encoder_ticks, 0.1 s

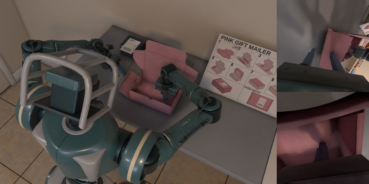R joints 90 29 -105 85 -89 76 -124, 507 -135 875, 0 -1 -100, 1 -100 1, 0. L joints 91 47 -105 89 -54 53 -152, 505 130 928, 1 -62 -78, 1 -78 62, 49. Torso joints 389. Base. Camera -262 -360 1964, 54 27 -80, 45 -90 0
3070,2379,856,3019,1036,2908,634,0,3085,2579,854,3065,1428,2652,315,49,389,0,0,2048

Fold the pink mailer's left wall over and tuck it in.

3062,2376,855,3014,1036,2900,631,0,3094,2546,855,3070,1419,2641,354,57,389,0,0,2048
